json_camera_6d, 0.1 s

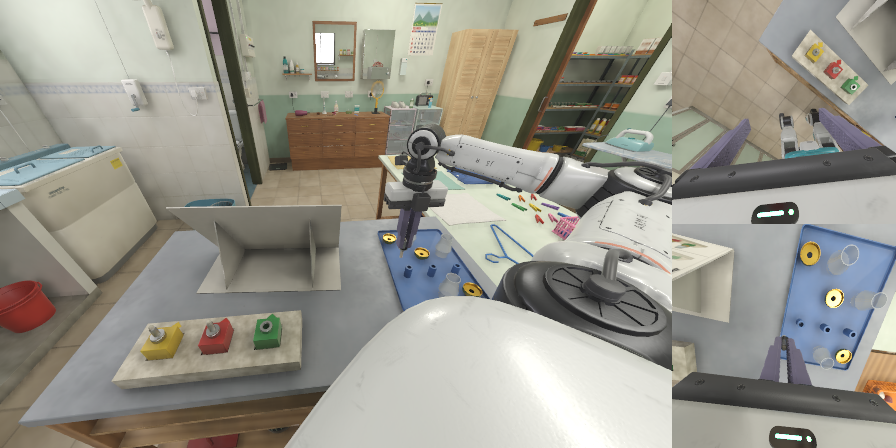R 181 48 595, 0 82 57, 100 -6 8, 11. L -348 93 118, 0 82 57, 62 -44 65, 128. Base. Head -52 34. Camera 535, 0 -83 -57
{"right": {"position": [0.181, 0.048, 0.595], "rotation": [-0.099, -0.566, 0.819, 0.995, -0.056, 0.081], "gripper": 0.011}, "left": {"position": [-0.348, 0.093, 0.118], "rotation": [-0.784, -0.351, 0.512, 0.620, -0.443, 0.647], "gripper": 0.128}, "base": [0.000, 0.000, 0.000], "head": [-0.901, 0.601]}

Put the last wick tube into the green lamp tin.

{"right": {"position": [0.135, 0.061, 0.572], "rotation": [-0.100, -0.560, 0.823, 0.995, -0.055, 0.083], "gripper": 0.000}, "left": {"position": [-0.348, 0.093, 0.118], "rotation": [-0.784, -0.351, 0.512, 0.620, -0.444, 0.647], "gripper": 0.128}, "base": [0.000, 0.000, 0.000], "head": [-0.899, 0.601]}
